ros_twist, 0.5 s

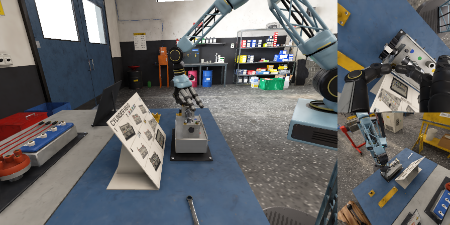R 686 153 174, -7 -10 -99, -95 30 4, 6, tips 0 -16 158, 30 118 163, 0 13 160, -30 122 159. Base. Camera 149 944 465, 60 -73 -33, -78 -62 -3

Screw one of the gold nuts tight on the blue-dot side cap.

twist: {linear: {x: 0.003, y: 0.001, z: -0.001}, angular: {x: -0.12, y: -0.17, z: -1.75}}
gripper: {position: 0.000}
thumb: {thumb_x: 0.000, thumb_y: 0.004, thumb_z: 0.001}
index: {index_x: 0.000, index_y: -0.009, index_z: 0.006}
middle: {middle_x: 0.000, middle_y: -0.003, middle_z: 0.000}
ring: {ring_x: 0.000, ring_y: -0.021, ring_z: 0.015}
cmd_vel: {linear: {x: 0.000, y: 0.000}, angular: {z: 0.000}}
